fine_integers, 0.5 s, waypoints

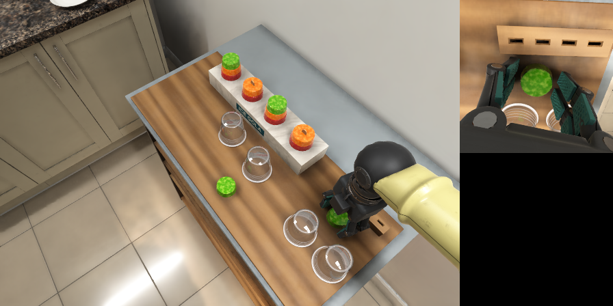R 641 -327 915, -1 0 -100, -69 -72 1, 62. Camera 360 -203 1566, 44 23 -87, 41 -91 -3
64110,-32707,91479,29090,-11743,-75,6242

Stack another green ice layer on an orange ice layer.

64090,-32703,91082,29108,-11747,-50,4039
